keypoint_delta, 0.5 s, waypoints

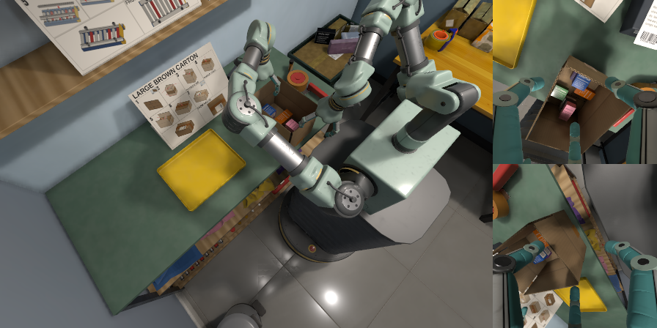R 229 737 489, -16 97 18, -31 12 -94, 103, tips 0 -60 147, 51 29 147, -52 30 146. L 22 730 648, 0 100 0, -22 0 98, 103, tips 0 60 147, 52 -30 147, -52 -30 146. Base. Camera 1782, -4 91 40, 100 5 0

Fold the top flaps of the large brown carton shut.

R505549501499499504498500495t500500500i500500500m500501500 L505549500496500503501500495t500500500i500500500m500500500 B500500500
